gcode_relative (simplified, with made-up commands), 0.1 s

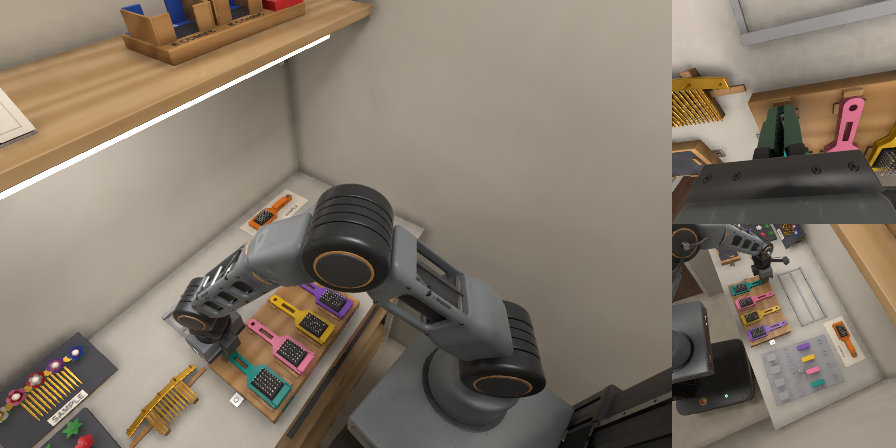R 460 275 53, 1 1 -100, 17 -98 -1, 6. Base. Camera 89 321 759, 47 -49 -73, -71 -70 1

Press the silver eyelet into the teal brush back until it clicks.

G91 G1 X0.0 Y0.0 Z7.0 A0.0 B0.0 C0.0 S8.0
